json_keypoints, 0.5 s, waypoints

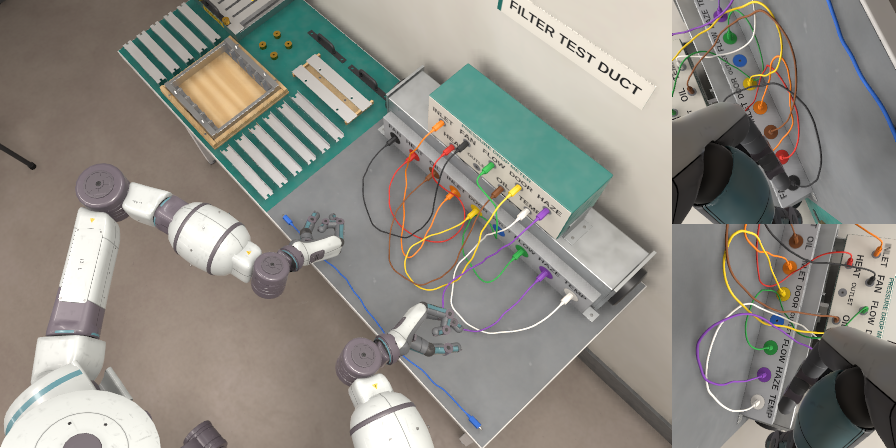R 819 -223 158, 54 -71 -45, 79 61 -3, 10, tips 22 37 153, 23 80 155, 9 54 93. L 805 218 118, 60 71 -37, -70 69 19, 10, tips 22 -37 153, 23 -79 155, 8 -54 93. Base. Camera 546 -370 1479, 18 37 -91, 75 -65 -12
{"right": {"points": [754.8, -137.1, 211.8, 807.7, -231.9, 158.5, 831.2, -213.6, 157.7], "thumb": [21.9, 36.6, 153.3], "index": [23.2, 79.6, 154.8], "middle": [9.0, 54.0, 92.7]}, "left": {"points": [733.0, 132.6, 162.7, 794.5, 228.0, 120.9, 815.2, 207.6, 115.3], "thumb": [21.6, -36.5, 153.2], "index": [23.4, -79.3, 154.5], "middle": [8.2, -53.8, 93.0]}, "base": [0.0, 0.0, 0.000]}

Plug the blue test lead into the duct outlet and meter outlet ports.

{"right": {"points": [721.0, -217.7, 147.9, 726.0, -323.8, 90.0, 755.4, -319.1, 91.7], "thumb": [21.9, 36.2, 153.4], "index": [23.2, 79.8, 154.7], "middle": [8.9, 54.1, 92.9]}, "left": {"points": [716.3, 171.4, 130.0, 732.8, 277.9, 75.2, 761.2, 269.9, 76.1], "thumb": [21.4, -36.2, 153.1], "index": [23.2, -79.8, 154.6], "middle": [8.0, -53.9, 92.3]}, "base": [0.2, 0.0, 0.000]}
